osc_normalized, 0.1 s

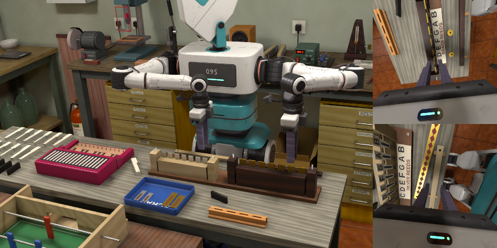R 274 1 65, 0 0 -100, -100 0 0, 37. L 419 387 144, 1 0 -100, -100 0 -1, 24. Base. Camera 1779 690 906, -81 -41 -41, -42 91 -8

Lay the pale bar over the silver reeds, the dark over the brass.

[0.000, 0.000, 0.000, 0.000, 0.000, 0.000, 0.42, -0.087, -0.008, 0.038, 0.000, 0.000, 0.000, 0.41, 0.000, 0.000, 0.000]
